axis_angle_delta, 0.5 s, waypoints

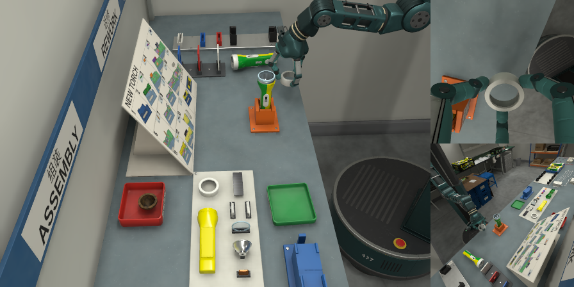R 442 275 88, 0 1 -100, -92 -39 0, 51, tips 0 -30 152, 31 18 152, -30 17 152. Base. Camera -25 1256 878, 44 -55 -72, -80 -60 -3

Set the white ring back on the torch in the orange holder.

position: 0.1 3.6 12.0; rotation: -0.04 -0.04 1.00 4.3; gripper: 3.6; thumb: 0.0 0.9 -0.3; index: -1.1 -0.7 -0.4; middle: 1.1 -0.7 -0.4
base: 0.0 0.0 0.0
